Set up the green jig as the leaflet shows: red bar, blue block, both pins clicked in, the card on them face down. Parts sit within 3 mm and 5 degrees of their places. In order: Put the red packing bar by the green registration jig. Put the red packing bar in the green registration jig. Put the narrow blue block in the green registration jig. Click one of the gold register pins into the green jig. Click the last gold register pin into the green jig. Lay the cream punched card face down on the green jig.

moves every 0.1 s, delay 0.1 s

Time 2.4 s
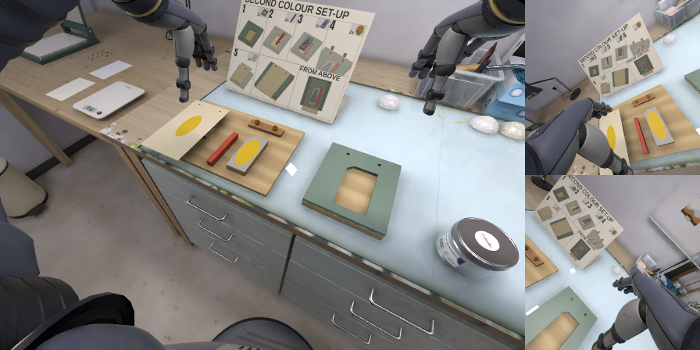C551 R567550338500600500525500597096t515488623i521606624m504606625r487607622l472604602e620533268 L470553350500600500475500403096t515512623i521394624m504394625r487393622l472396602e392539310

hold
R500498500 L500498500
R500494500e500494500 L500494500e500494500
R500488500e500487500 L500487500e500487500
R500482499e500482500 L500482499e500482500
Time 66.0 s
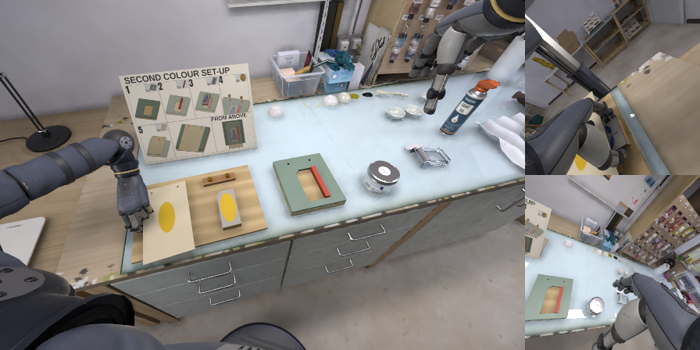C551 R567550338500600500525500597096t515488623i521606624m504606625r487607622l472604602e620532268 L409649330500600500476500597054t515487624i524418626m507418625r490459566l479461559e378577288

Lt500501500m499500500
Lt501494499m500503499
Lt502476496i499510498m499511497r500500498l500500498
Lt503461490i498517497m500518495r500500497
Lt504458487i498521496m499521494r500500497l501500497
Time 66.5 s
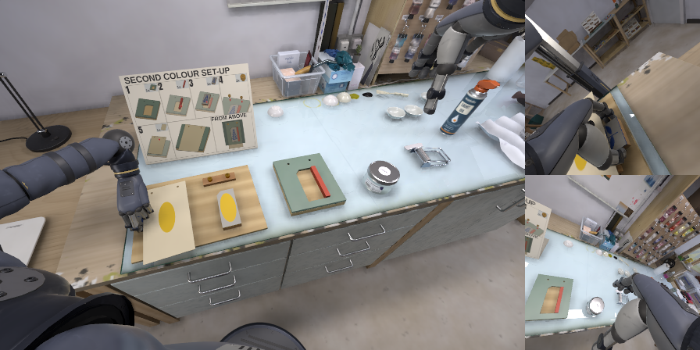C551 R567550338500600500525500597096t515488623i521606624m504606625r487607622l472604602e620532268 L409649330500600500476500597050t515485624i524420625m506420625r490459565l479461558e378577288

L500499499t504458486i498523495m499523493r500500497
L497498498r500500497l501499498
L494498498r500500497l500500498
L488498497r500500497l500500498
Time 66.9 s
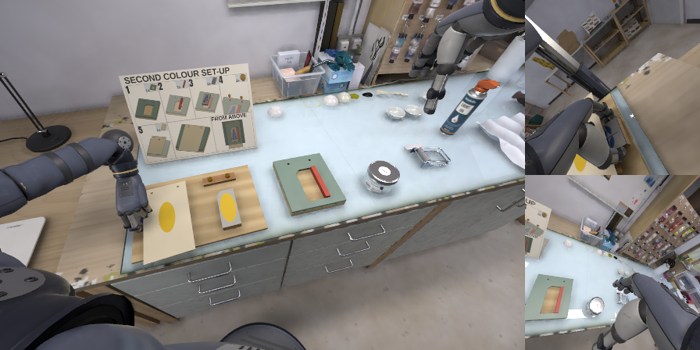C551 R567550338500600500525500597096t515488623i521606624m504606625r487607622l472604602e620532268 L408648329500600500476500597048t515484624i523421625m506421625r490460561l479460555e377576287

L481498496
L478498495r500499497l500499498
L478499494
L478499494
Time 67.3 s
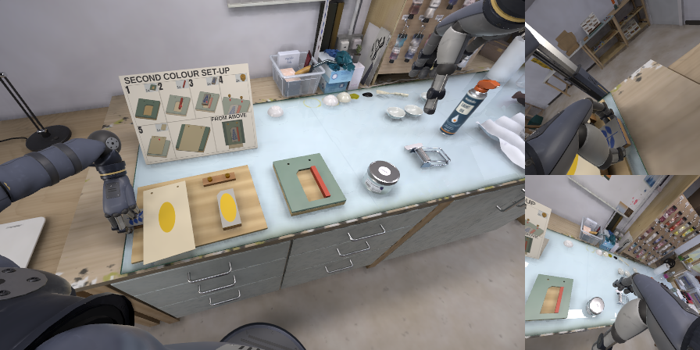C551 R567550338500600500525500597096t515488623i521606624m504606625r487607622l472604602e620532268 L399648327500600500476500597048t515484624i523421625m506421625r490459558l478460553e374572284

L478499494t503458486r500499498l500499498
L478499495
L478500494
L478500494
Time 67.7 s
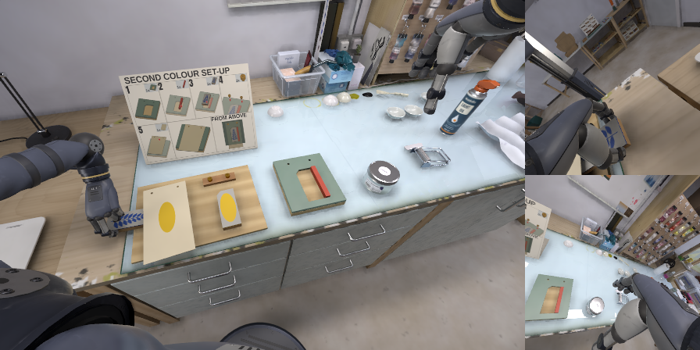C551 R567550338500600500525500597096t515488623i521606624m504606625r487607622l472604602e620532268 L389648325500600500476500597048t515484624i523421625m506421625r490458556l478459551e372568281

L479497495
L484491496
L488484497
L495477498
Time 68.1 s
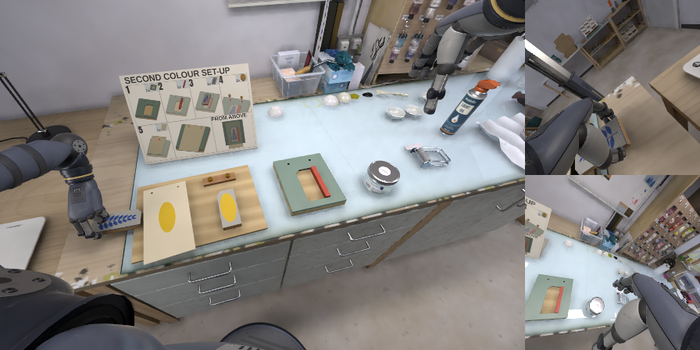C551 R567550338500600500525500597096t515488623i521606624m504606625r487607622l472604602e620532268 L382645323500600500476500597048t515484624i523421625m506421625r490458556l478459551e371565279

L499472499
L500473500
L500478500t502458486m500522494r499499500
L500486500
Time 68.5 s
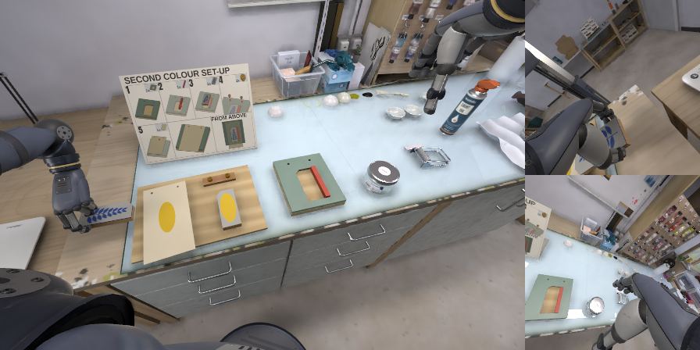C551 R567550338500600500525500597096t515488623i521606624m504606625r487607622l472604602e620532268 L381633323500600500476500597048t515484624i523421625m506421625r490458556l478459551e369558277

L500492500
hold
hold
hold
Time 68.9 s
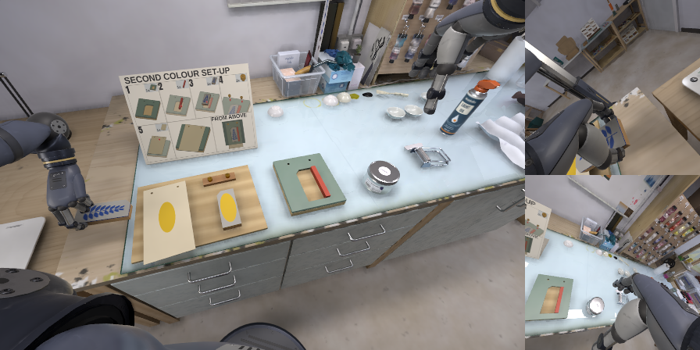C551 R567550338500600500525500597096t515488623i521606624m504606625r487607622l472604602e620532268 L381631323500600500476500597048t513484624i523421625m506420625r489457556l478459551e369557276

L509498502500497500500
L519497504500494500500
L531496508500491500500
L542495511500488500500
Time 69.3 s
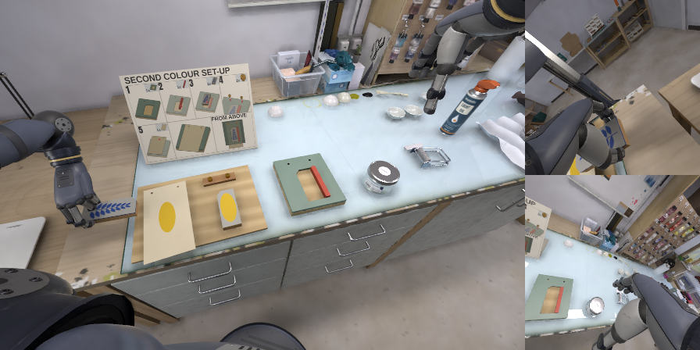C551 R567550338500600500525500597096t515488623i521606624m504606625r487607622l472604602e620532268 L389630325500600500468500595048t513484624i523421625m506420626r489457556l478459551e370560278

L549493512500486501500
L552493513500485501500
L553494513500485500500
L553495513499484500500e512516518
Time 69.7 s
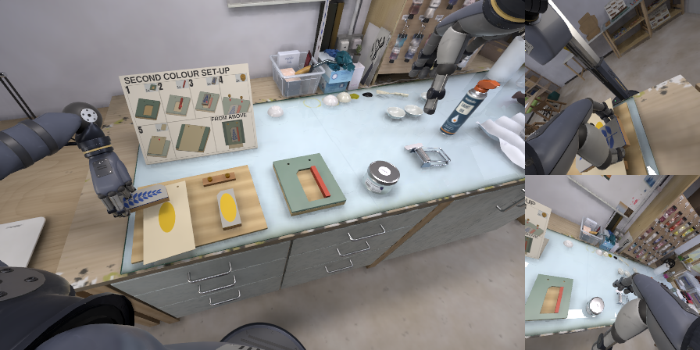C551 R567550338500600500525500597096t515488623i521606624m504606625r487607622l472604602e620532268 L408628330498600499450500587048t513484624i523421625m506420626r489457556l478459551e372566282

L553494512499484500500
L553495512500485500500t505458486
L553496511500485500500
L553496510500484500500
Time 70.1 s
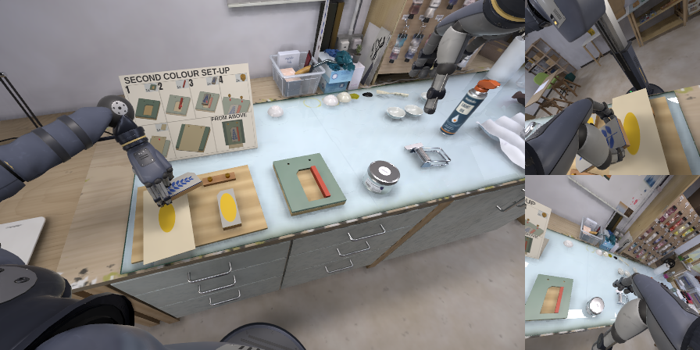C551 R567550338500600500525500597096t515488623i521606624m504606625r487607622l472604602e620532268 L432626336497600498431500573048t513484624i523421625m506420626r489457556l478459551e378573290

L553497510500484500500
L553498510500485500500
L553499510500485500500
L553500509500484500500
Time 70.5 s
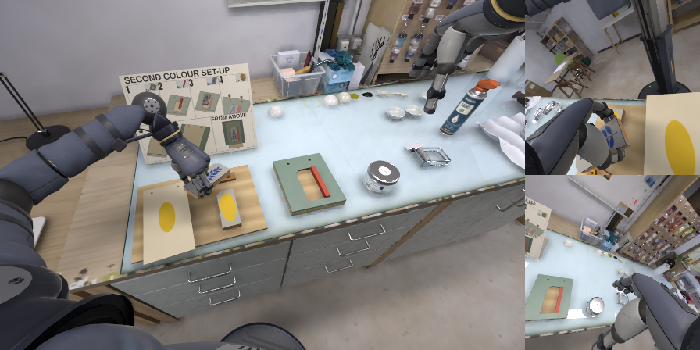C551 R567550338500600500525500597096t515488623i521606624m504606625r487607622l472604602e620532268 L456624340497600496416500554048t514484624i523421625m506420626r489457556l478459551e387581298

L553500508500484500500
L553501507500484500500e526510517
L554502506500485500500e527509517
L554503506500485500500
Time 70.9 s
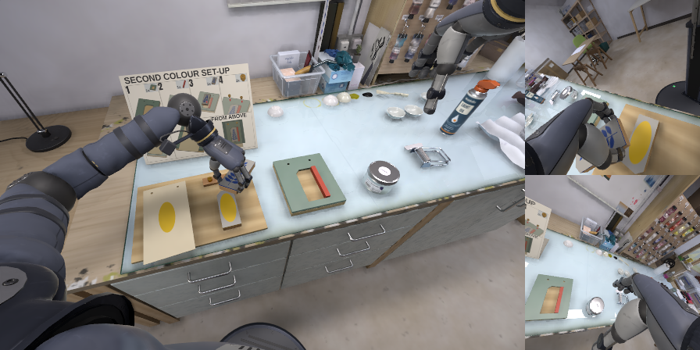C551 R567550338500600500525500597096t515488623i521606624m504606625r487607622l472604602e620533268 L480625344497600494405499532048t514484624i523421625m506420626r489457556l478459551e398587306

L553504506500484499500
L553504506500484499500
L553505506500485500500
L553505505500485500500
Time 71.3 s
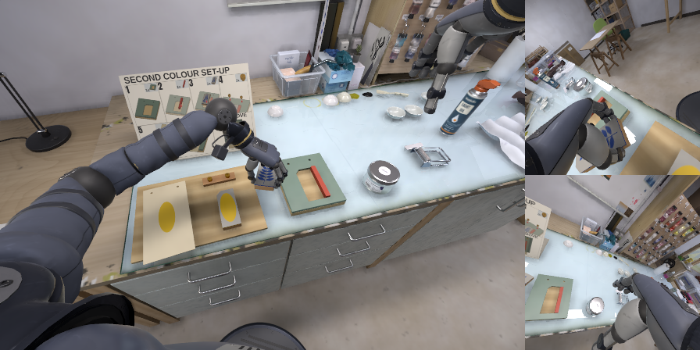C551 R567550338500600500525500597096t515488623i521606624m504606625r487607622l472604602e620532268 L507627347499600492400500507048t514484624i523421625m506420626r489457556l478459551e417593315

L553505505500485500500
L553506504500485500500
L550507504500485500500
L545508503501487500500
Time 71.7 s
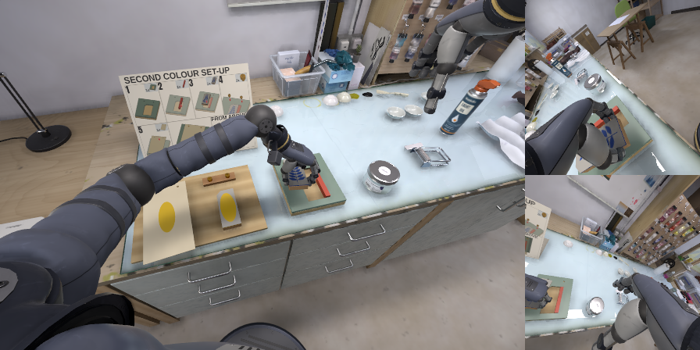C551 R567550338500600500525500597096t515488623i521606624m504606625r487607622l472604602e620532268 L527629348501600491401499486048t514484624i523421625m506420626r489457556l478459551e431595318

L532509502501491500500t506458486m499523493
L518509502501494500500
L507508501
L501506500
